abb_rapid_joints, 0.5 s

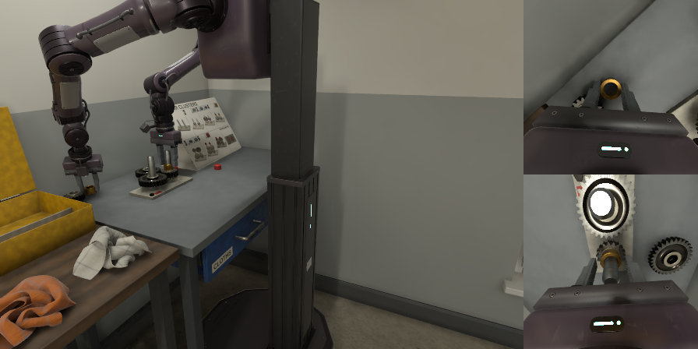R joints 75 9 -112 87 -65 -14 77, 392 5 885, 0 0 -100, 100 0 0, 52. L joints 67 34 -106 63 -40 -1 75, 571 214 827, 19 -18 -96, -70 -71 0, 37. Torso joints 874. Base. Camera -456 893 1237, 43 -84 -32, -89 -45 -1
T_ROB_R: MoveAbsJ [74.9,9.3,-111.6,86.9,-65.1,-13.7,77.4], vmax, fine, tool0;
T_ROB_R: g_MoveTo 51.8;
T_ROB_L: MoveAbsJ [66.9,33.9,-106.5,62.7,-40.3,-0.6,74.8], vmax, fine, tool0;
T_ROB_L: g_MoveTo 36.8;
Set_torso [873.9];
Set_base [0.0,0.0,0.0];

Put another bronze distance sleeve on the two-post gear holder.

T_ROB_R: MoveAbsJ [79.8,12.0,-106.8,93.8,-71.6,-11.2,81.9], vmax, fine, tool0;
T_ROB_R: g_MoveTo 57.8;
T_ROB_L: MoveAbsJ [72.9,41.9,-102.8,78.4,-48.5,-5.3,79.6], vmax, fine, tool0;
T_ROB_L: g_MoveTo 0.2;
Set_base [-0.1,0.0,0.0];
